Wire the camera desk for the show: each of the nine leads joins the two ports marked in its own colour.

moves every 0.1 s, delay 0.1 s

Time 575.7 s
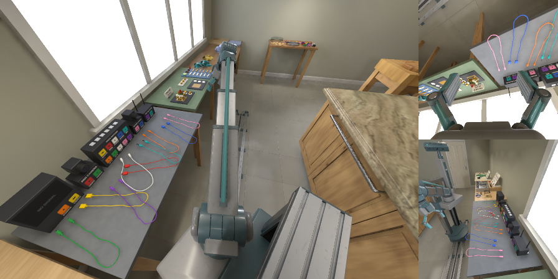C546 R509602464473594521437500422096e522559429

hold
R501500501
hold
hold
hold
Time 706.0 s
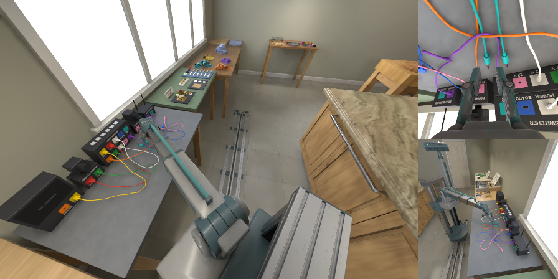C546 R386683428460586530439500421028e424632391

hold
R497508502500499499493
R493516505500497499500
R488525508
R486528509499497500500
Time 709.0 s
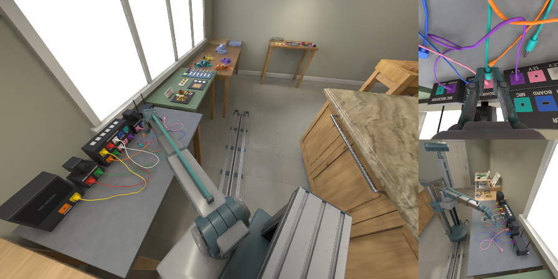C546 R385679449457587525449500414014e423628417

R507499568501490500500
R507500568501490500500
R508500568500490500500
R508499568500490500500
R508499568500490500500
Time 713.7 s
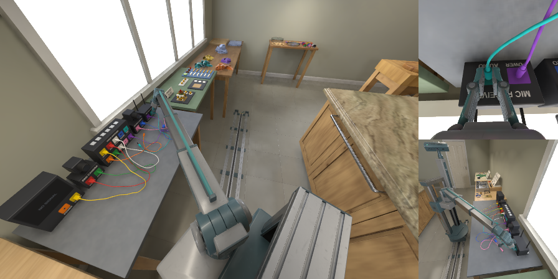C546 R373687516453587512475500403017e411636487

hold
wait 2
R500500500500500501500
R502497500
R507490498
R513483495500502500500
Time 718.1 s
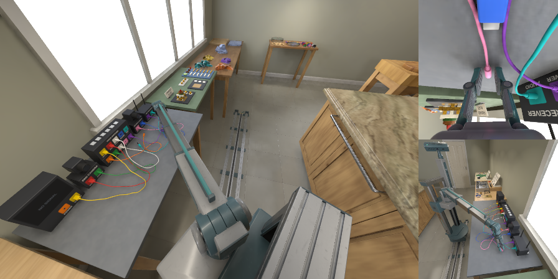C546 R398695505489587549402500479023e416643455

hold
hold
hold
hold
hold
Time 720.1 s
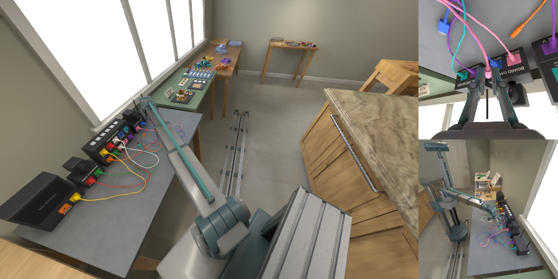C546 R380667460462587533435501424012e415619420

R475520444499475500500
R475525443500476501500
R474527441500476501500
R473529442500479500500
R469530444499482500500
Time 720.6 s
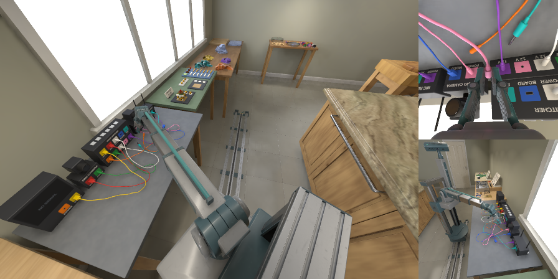C546 R370677436453587518464500407012e412627406

R466527453499487500500
R466523468
R470516484500496500500
R481509495
R490504499
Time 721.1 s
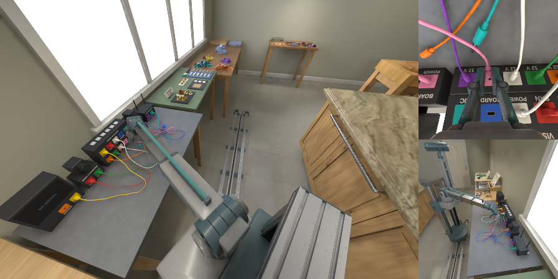C546 R357686424452587512476500403012e402635398

hold
hold
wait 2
R496501502499501500500
R492502504
R488502504
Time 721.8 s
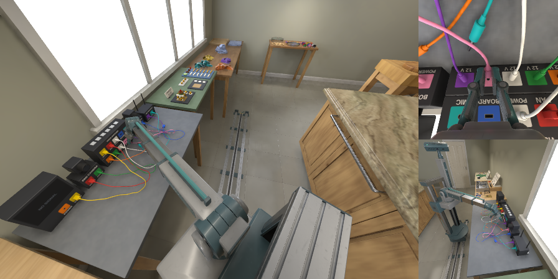C546 R356686424452587512476500403012e400635399

R487502504
R487501503
R488500504
R488500503
R488500504
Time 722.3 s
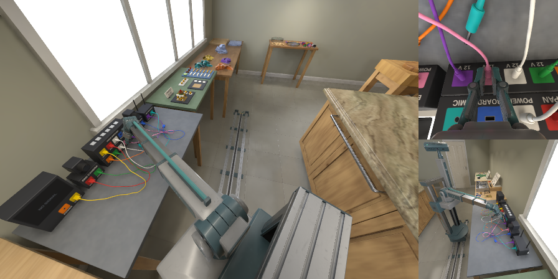C546 R351687425452587511475499403012e395635401

R487500504
R487500504
hold
hold
R495500502
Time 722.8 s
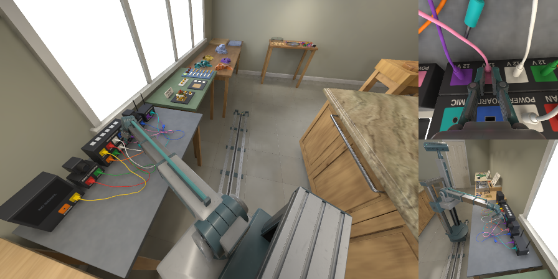C546 R349686426454588511475499403012e393635401

R499500501
R500500500
hold
hold
R500500500500500500500
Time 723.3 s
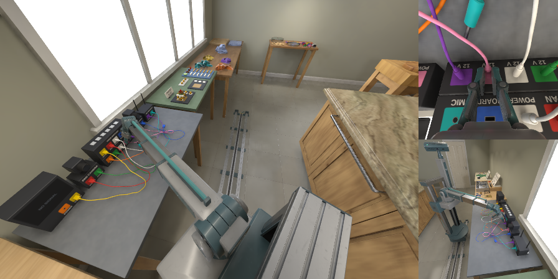C546 R350687426452587512475499403012e395635401

hold
hold
R499500500
R499500500500500500511
hold
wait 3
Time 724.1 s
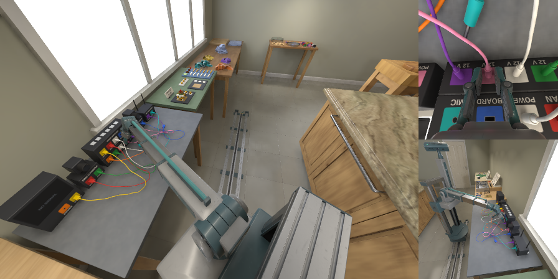C546 R350687426452587512475499403023e394635401

hold
R502496500500500501500
R508488499
R514480500500502501500
R520478504500508500500
R521481508500515500500
R520487512500521500500
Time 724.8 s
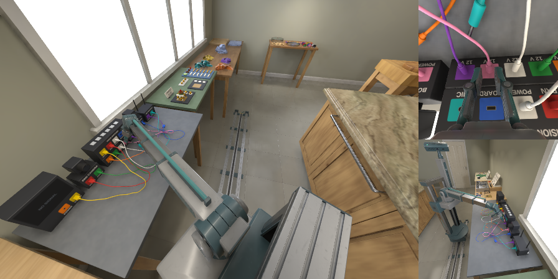C546 R354681426452587514471499404023e399630400

R517493513500524500500
R515497514501525500500
R513499514501525500500
R512501513501525500500
R511502513500525500500
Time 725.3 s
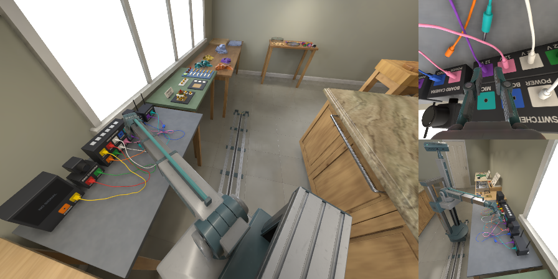C546 R361678432459587529441499419023e401628396

R511503513500526500500
R511503513500526500500
R511503513500526499500
R511503514500525499500
R512504514500525500500
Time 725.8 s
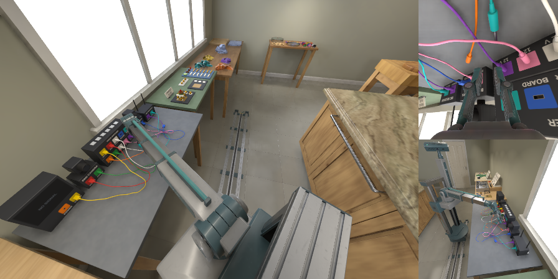C546 R366679437472587541416500445023e398629395

R512506515500525500500
R511509516500523500500
R509510515500519500500
R506508510501512500500
hold
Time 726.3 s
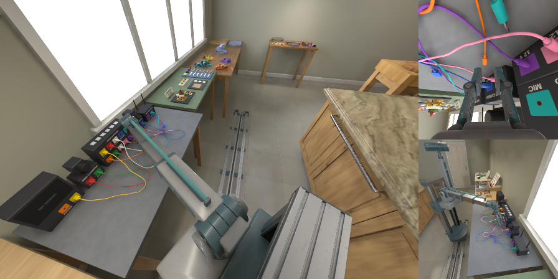C546 R370683443487587548403499474023e395632398

hold
R500500500500501500500
hold
hold
R499507505500500499500
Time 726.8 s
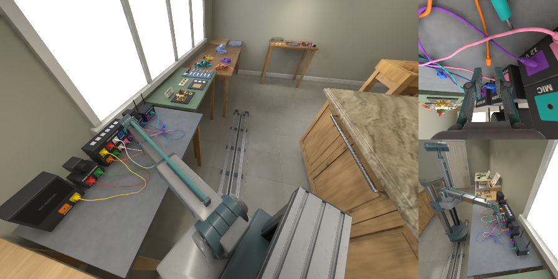C546 R370683444488587549403500478023e395632398

R497516510
R496525515
R495529517
R496527515
R497521512
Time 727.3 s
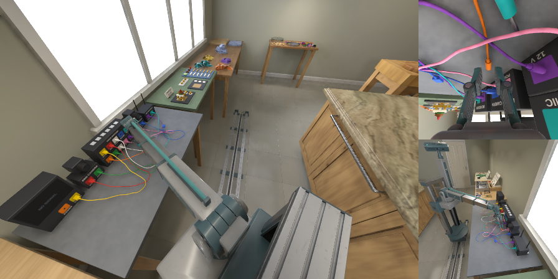C546 R369691448489587549403500478023e392640403

R499513507
hold
hold
R500500500
hold
hold
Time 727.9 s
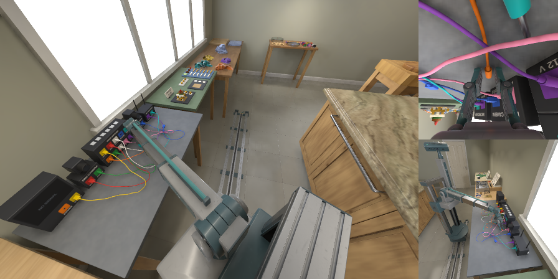C546 R369695451489587549403500477023e392643405

R500500500500500500477
hold
hold
hold
hold
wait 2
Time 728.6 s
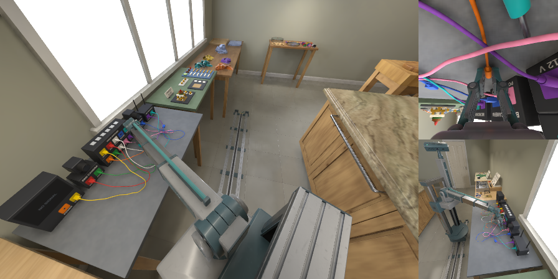C546 R369695451489587549403500477012e392643405

hold
R502488500
R506474499500499500500
R512455497500497500500
R519444494500495500500
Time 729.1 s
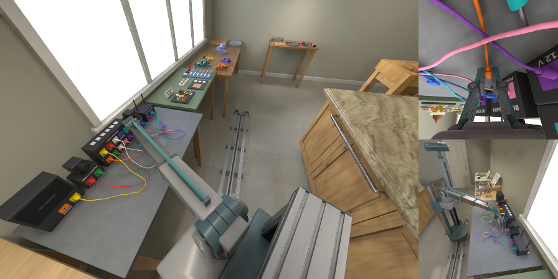C546 R370688450489587549403500477011e394637404

R524439490500492500500
R525442483500491500500
R518453470500490500500
R507466457500490500500
R495481444500488500500
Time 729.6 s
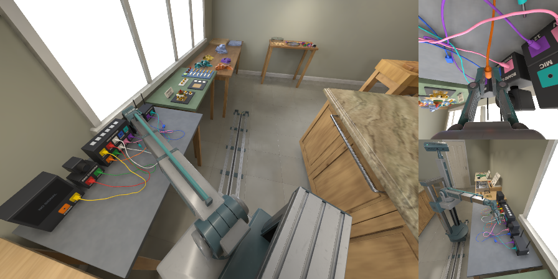C546 R378667442483587547406500465011e405618397

R487491435500487500500
R483497431500486500500
R481499429499486500500
R481500429499485500500
R480500429499485500500
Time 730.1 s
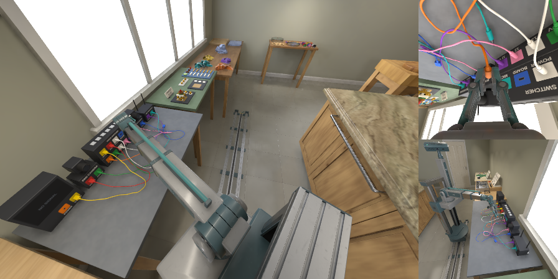C546 R372665414474587543415500448011e405616374

R480500429500484500500
R480500429500484500500
R481500429500484500500
R481500429499484500500
R481500429499484500500
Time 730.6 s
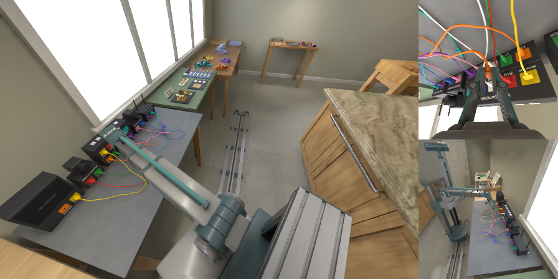C546 R364665385466587536428501430011e404617351

R481500429499484500500
R481500429499484500500
R481500429499484500500
R480500428499484500500
R480501428500484500500
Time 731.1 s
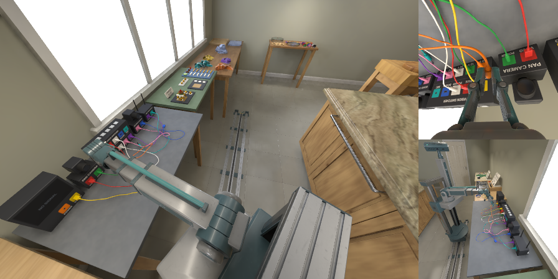C546 R356664356459587527446501416011e402616330

R480503429500485501500
R479507431500486501500
R476515434499486500500
R473522436499487500500
R470529440499488500500
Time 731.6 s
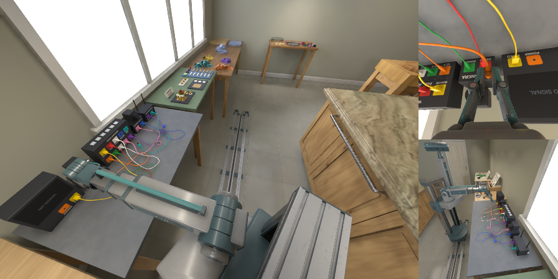C546 R347668329454587519464501407011e397620311

R469534443499489500500
R466536448499490500500
R464536453499492500500
R463530467
R466523482
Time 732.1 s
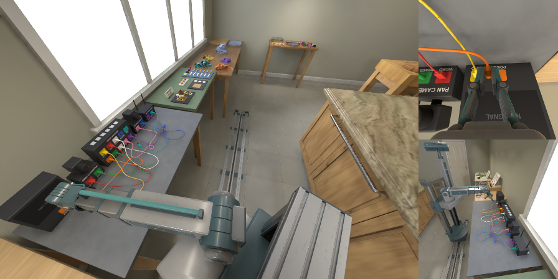C546 R334682308452587512476500403011e386631297

R476513494
hold
hold
hold
hold
R494502501
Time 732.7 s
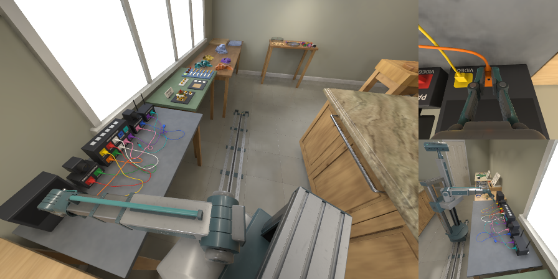C546 R328686306452587512476500403011e380634296

R489503502501500501500
R486503503
R486502503
R487501503
R487500503
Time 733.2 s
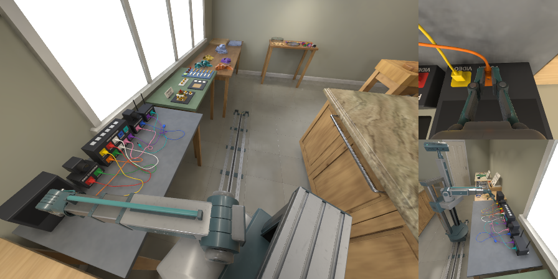C546 R323686307451586512476500403011e375635297

R487500503
R486500503
R485500503
R485500503
R487500503
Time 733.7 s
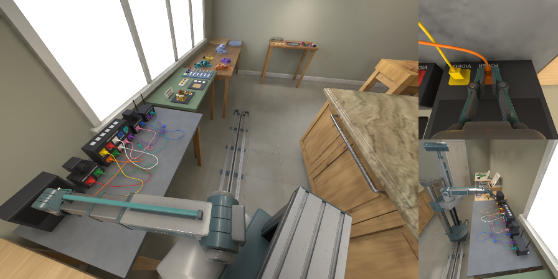C546 R320686308453587512476501403012e371635298

R489500502
R493500501
R498500500
hold
R499500500
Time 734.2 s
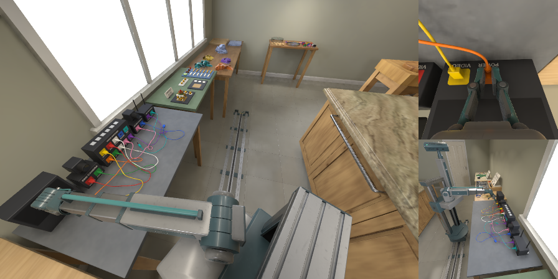C546 R321687308453587512476500403011e372635298

hold
hold
R500500500500500500500
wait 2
R499500500
R499500500500500500513
hold
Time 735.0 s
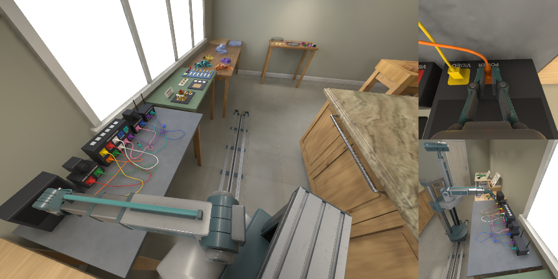C546 R321687308452587512476500403011e373635298

hold
hold
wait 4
R502496499
R507487499
R515477504
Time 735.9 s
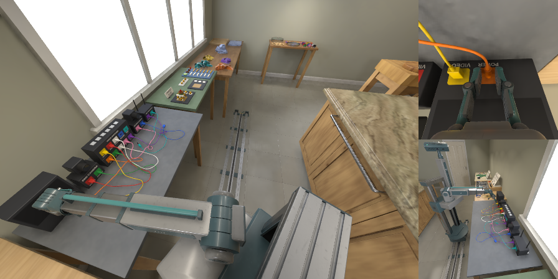C546 R321686308452587512476500403025e373634297

R526469516500501501500
R534468531500503500500
R538472546500504500500
R538478556500506500500
R537483562500507500500
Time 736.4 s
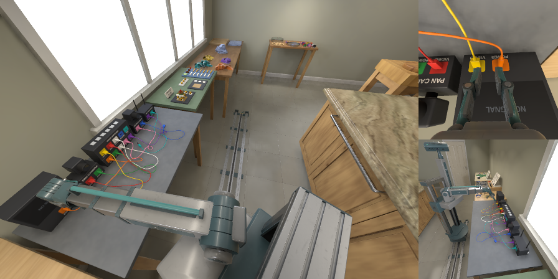C546 R332675318452587514473500404025e385624307

R537485563500508500500
R537486564500508500500
R537486564500508500500
R536487565501509500500
R536489565501509500500
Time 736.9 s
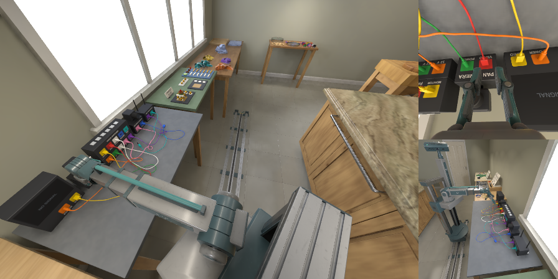C546 R347668344453587518463500407025e398619326

R536493566501509500500
R535497567500509500500
R534502567500509500500
R533506567500509500500
R532509567501509500500
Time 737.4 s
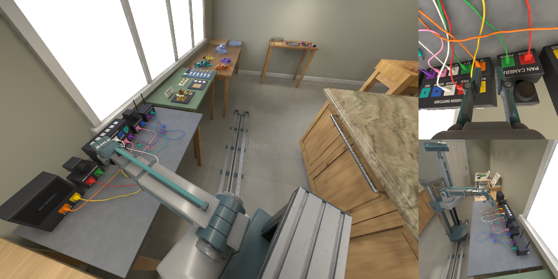C546 R361667371456586524452500412025e408619346

R532510568501509500500
R532511568501508499500
R532511567500507499500
R531512566500507500500
R528513562500506500500
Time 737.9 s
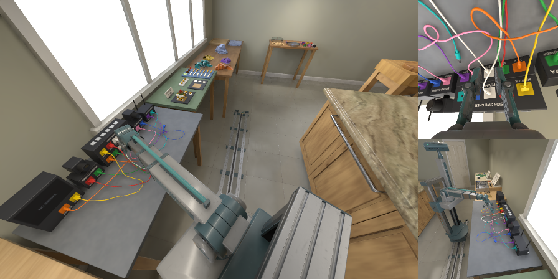C546 R374671398459587529443500418025e417622368

R522515552
R514514538
R507510521
hold
R501501502
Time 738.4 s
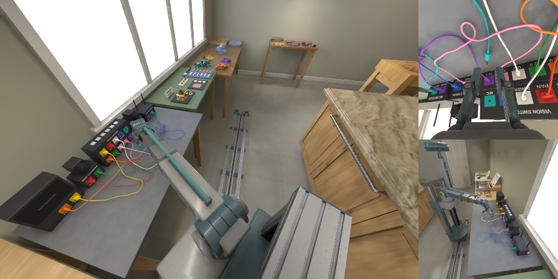C546 R381676416460587530439500421025e421626380

hold
hold
R496507502500502500500
R491516504500504500500
R484527508500508500500
R480535510500510500500
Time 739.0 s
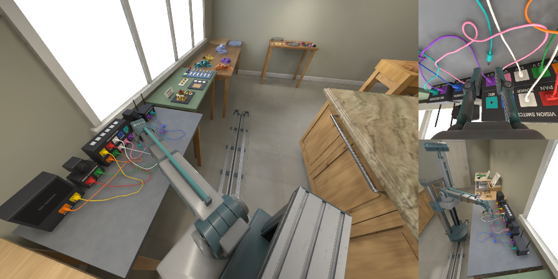C546 R380679417461586532437500422025e418630381

R479538512500509500500
R482536512500507500500
R487529511
R491522508
R495513505
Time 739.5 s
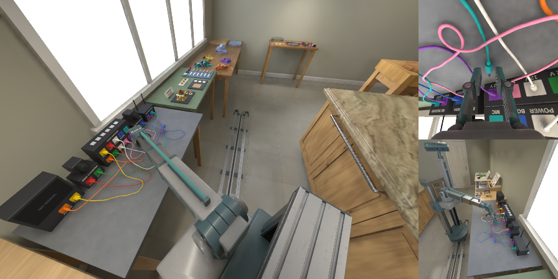C546 R373693421464586535429500429025e410641384

hold
hold
hold
hold
R500500500500500500475
hold
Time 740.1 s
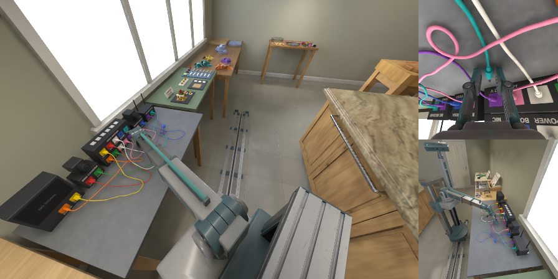C546 R372695422464586535429500429025e409643384

hold
hold
hold
hold
hold
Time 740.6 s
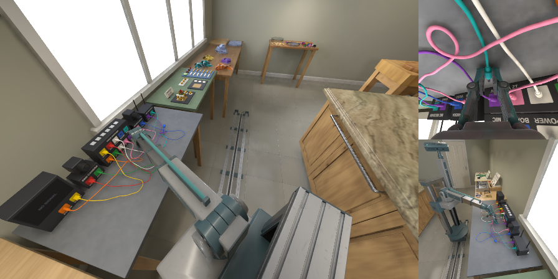C546 R372695422464586535429500429013e409643384

hold
R501489500
R503478500500499500500
R504467502500494500500
R504462505500489500500
R502463508500483500500
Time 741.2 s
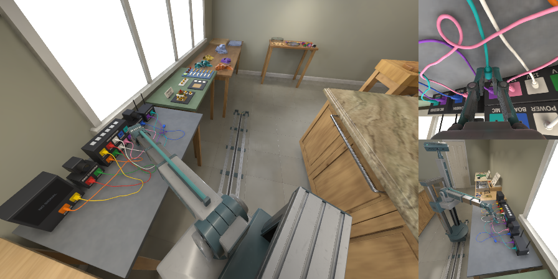C546 R373686423463586534433500426013e411635386

R501466510500480500500
R500470511500478500500
R499472512500478500500
R498473513500478500500
R496472515500478500500
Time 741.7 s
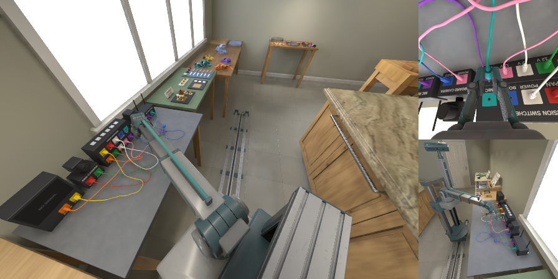C546 R373674427455587521457500410013e414624396

R493471518500481500500
R488471521500485500500
R482478519
R479488516
R483496510
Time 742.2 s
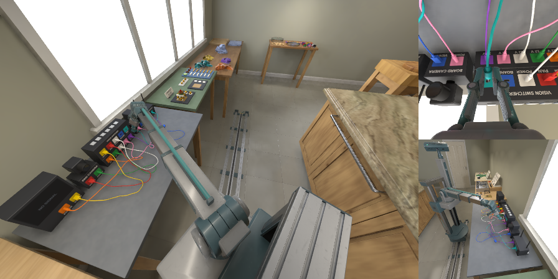C546 R367664435452587512476500403013e410616408

hold
hold
hold
hold
R498507501
R495514502
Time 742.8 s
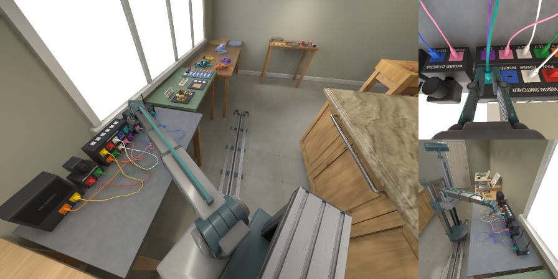C546 R365664436452587512476500403013e408616409

R493515502
R491511502
R490505502
R489502503
R486501504
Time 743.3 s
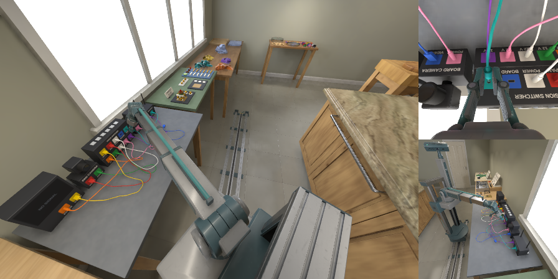C546 R362668437452587512476500403013e405619410

R483501504
R480500505
R479500505
R480500505
R482500504
